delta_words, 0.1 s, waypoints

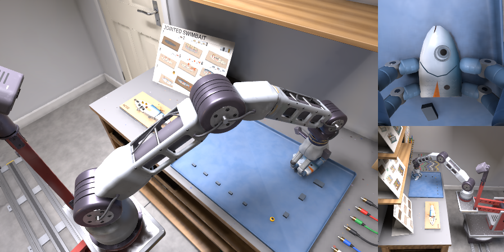R 358 800 529, 0 100 0, 87 0 49, 45, tips 18 -32 134, 18 29 131, -18 33 132, -18 -34 133. Base. Camera 806, -7 72 69, 100 9 0

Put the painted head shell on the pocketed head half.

R left 9 up 38 away 5 tipaway 0 close 14t500506499i500491497m500486496r500515495 B500500500
